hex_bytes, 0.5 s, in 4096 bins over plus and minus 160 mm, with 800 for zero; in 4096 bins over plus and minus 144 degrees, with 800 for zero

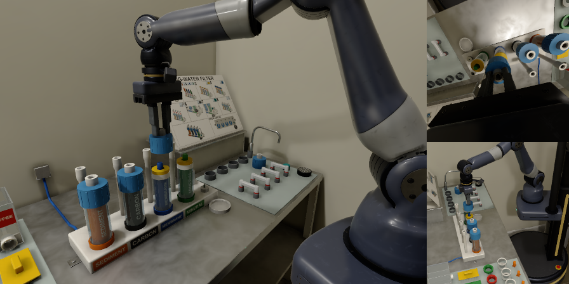R -132 153 572, 0 100 1, -67 1 -74, 23. Base. Camera 418, 0 31 95, 100 -1 0

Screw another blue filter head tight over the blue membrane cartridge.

7F983F8FD7FD8027ECFFF800800800
